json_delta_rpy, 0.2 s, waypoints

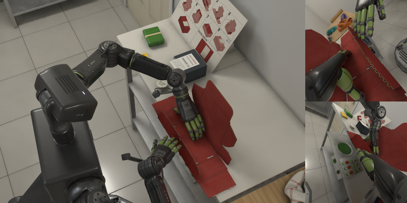R 329 8 865, 9 9 -99, 66 74 12, 28, tips 55 104 74, 27 144 97, 0 151 104, -18 141 101, -40 123 85. L 487 145 846, 2 -3 -100, -11 99 -3, 96, tips 16 37 105, 21 -130 107, 5 -130 108, -13 -131 104, -31 -125 84. Base. Camera 89 -696 2244, 18 58 -80, 95 -32 -2

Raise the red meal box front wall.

{"right": {"position": {"x": -10.2, "y": -19.9, "z": -4.4}, "rotation": {"roll": 1.5, "pitch": -0.5, "yaw": 8.0}, "middle": {"middle_x": 5.0, "middle_y": 2.0, "middle_z": -2.0}, "ring": {"ring_x": 0.0, "ring_y": 1.0, "ring_z": -1.0}, "little": {"little_x": 0.0, "little_y": 0.3, "little_z": -0.4}}, "left": {"position": {"x": -5.8, "y": 3.2, "z": -18.2}, "rotation": {"roll": 1.5, "pitch": 1.2, "yaw": -1.0}, "thumb": {"thumb_x": -2.1, "thumb_y": -9.0, "thumb_z": 7.0}, "index": {"index_x": -0.2, "index_y": 0.2, "index_z": 0.1}, "middle": {"middle_x": 2.6, "middle_y": 18.0, "middle_z": 8.0}, "ring": {"ring_x": 0.4, "ring_y": -0.4, "ring_z": 0.0}, "little": {"little_x": -0.3, "little_y": -0.8, "little_z": -0.8}}}
